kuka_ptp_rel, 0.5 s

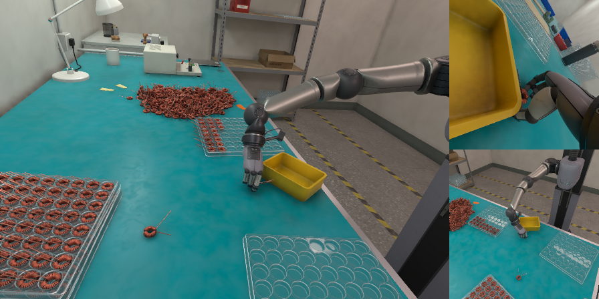R joints 80 19 71 33 -37 -58 -82, 624 -92 -2, 0 0 -100, 23 97 0, 13, tips 14 21 91, 14 56 92, 6 37 56, -9 34 51. Torso joints 703. Camera 861 469 449, -22 -84 -49, -98 19 11

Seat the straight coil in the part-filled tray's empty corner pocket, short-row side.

PTP_REL {A1 4.76, A2 1.47, A3 -1.16, A4 3.85, A5 -0.25, A6 -0.71, A7 4.65}
GRIP(0.0)
SET_ring({ring_x 0.0, ring_y 1.0, ring_z -1.4})
